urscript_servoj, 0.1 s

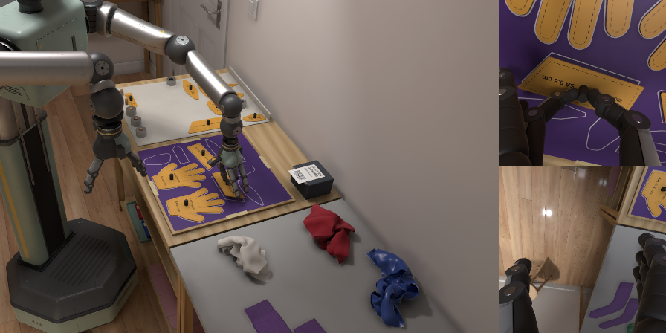R joints 138 47 -130 111 -78 28 85, 491 -303 339, -1 0 -100, 50 87 0, 126, tips 0 -75 145, 23 74 147, 0 74 147, -23 74 147. L joints 81 10 -104 44 -70 4 95, 666 131 49, 3 -3 -100, -85 52 -4, 8, tips 0 14 145, 23 -87 141, 0 -12 146, -23 -78 145. Torso joints 792. Base. Camera 1064 -1123 1197, -19 75 -63, 94 32 10
servoj([2.4048, 0.8257, -2.2662, 1.9310, -1.3559, 0.4879, 1.4855]) # right
rq_move(0) # right
set_thumb([0.000, -0.075, 0.145]) # right
set_index([0.023, 0.074, 0.147]) # right
set_middle([0.000, 0.074, 0.147]) # right
set_ring([-0.023, 0.074, 0.147]) # right
servoj([1.4054, 0.1706, -1.8067, 0.7753, -1.2276, 0.0735, 1.6580]) # left
rq_move(239) # left
set_thumb([0.000, 0.014, 0.145]) # left
set_index([0.023, -0.087, 0.141]) # left
set_middle([0.000, -0.012, 0.146]) # left
set_ring([-0.023, -0.078, 0.145]) # left
set_torso([0.792])
set_base([0.000, 0.000, 0.0000])

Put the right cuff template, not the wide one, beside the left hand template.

servoj([1.3886, 0.1595, -1.8135, 0.7483, -1.2106, 0.0746, 1.6460]) # left
rq_move(255) # left
set_thumb([0.000, 0.002, 0.139]) # left
set_index([0.023, -0.088, 0.140]) # left
set_middle([0.000, 0.007, 0.137]) # left
set_base([0.000, 0.000, -0.0005])
